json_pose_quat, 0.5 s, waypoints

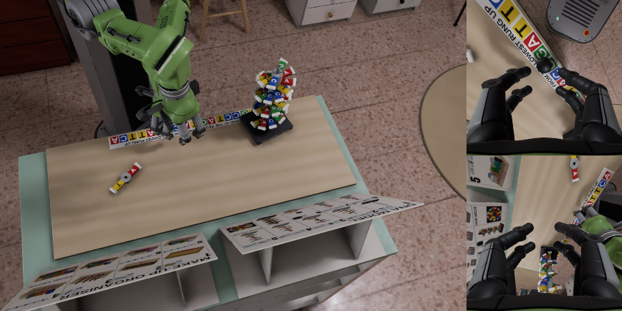R 502 -226 276, 3 5 -100, -99 16 -2, 33, tips 18 -24 146, 18 25 146, -18 24 146, -18 -24 146. L 354 -154 61, 0 0 -100, -34 94 0, 42, tips 18 29 146, 18 -29 146, -18 -29 147, -18 29 147. Base. Camera 907 -552 1063, -30 40 -87, 73 69 6
{"right": {"position": [0.502, -0.226, 0.276], "rotation": [0.027, -0.650, 0.760, 0.009], "gripper": 0.033, "thumb": [0.018, -0.024, 0.146], "index": [0.018, 0.025, 0.146], "middle": [-0.018, 0.024, 0.146], "ring": [-0.018, -0.024, 0.146]}, "left": {"position": [0.354, -0.154, 0.061], "rotation": [0.000, -0.175, 0.985, 0.001], "gripper": 0.042, "thumb": [0.018, 0.029, 0.146], "index": [0.018, -0.029, 0.146], "middle": [-0.018, -0.029, 0.147], "ring": [-0.018, 0.029, 0.147]}, "base": [0.000, 0.000, 0.000]}

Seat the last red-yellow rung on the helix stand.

{"right": {"position": [0.420, -0.338, 0.130], "rotation": [0.017, -0.701, 0.713, 0.013]}, "left": {"middle": [-0.018, -0.030, 0.147]}}
